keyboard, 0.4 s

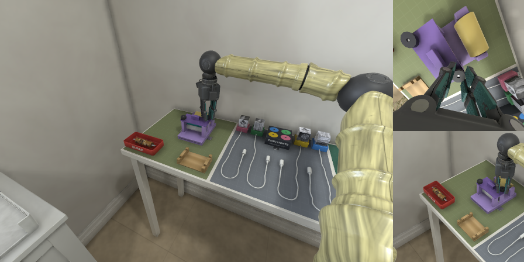R 53 382 698, 0 100 1, 95 0 30, 23. Base. Head -25 34. Camera 496, 0 56 83, 100 0 0

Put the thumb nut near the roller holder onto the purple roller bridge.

> e45 x23
